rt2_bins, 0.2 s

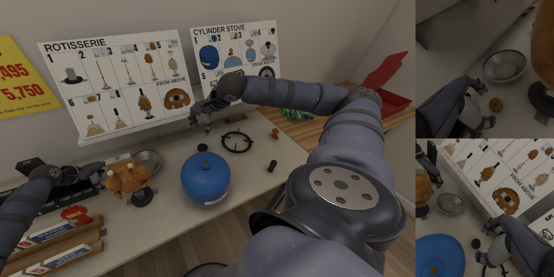R 469 -320 273, 0 0 -100, 100 8 0, 44, tips 15 17 124, 24 76 125, 6 76 126, -10 40 66, -22 39 59. L 657 41 55, -15 -15 -98, -71 71 0, 57, tips 15 -11 124, 24 -83 126, 6 -83 125, -10 -40 66, -22 -39 60. Base. Head -40 45. Camera 112 -52 663, 54 -46 -71, -64 -77 0

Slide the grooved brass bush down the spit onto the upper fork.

0 128 128 128 128 128 128 136 128 128 128 128 128 128 128 128 128 128 128 128 128 128 128 125 124 113 128 128 128 115 128 125 128 128 129 128 128 130 128 128 128 128 128 128 128 128 128 128 128 128
